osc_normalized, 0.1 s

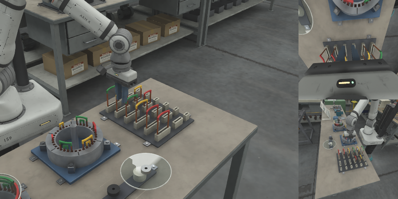R 426 311 1015, 0 0 -100, -99 -11 0, 19. Camera 1246 -345 1675, -60 59 -54, 68 73 3

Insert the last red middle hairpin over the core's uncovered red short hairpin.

[-0.038, 0.136, -0.007, 0.000, 0.000, 0.000, 0.66]
